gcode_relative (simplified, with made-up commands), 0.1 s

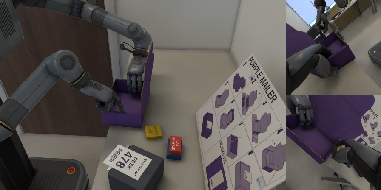R 445 -64 859, -7 0 -100, 100 6 -7, 0, tips 35 78 95, 30 111 120, 6 40 65, -13 37 59. L 523 156 808, -2 -19 -98, 8 98 -19, 16, tips 17 -30 122, 25 -62 123, 6 -64 123, -14 -63 121. Base. Camera 647 -687 1394, -8 80 -59, 100 8 -2

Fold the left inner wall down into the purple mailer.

T2 G91 G1 X0.1 Y-0.1 Z-2.6 A3.2 B-0.1 C0.0 S19.2
T2 M100 (thumb) -0.2 4.2 2.2
T2 M100 (index) 0.2 -0.7 2.0
T2 M100 (middle) 0.0 1.2 2.0
T2 M100 (ring) -0.1 3.7 0.0
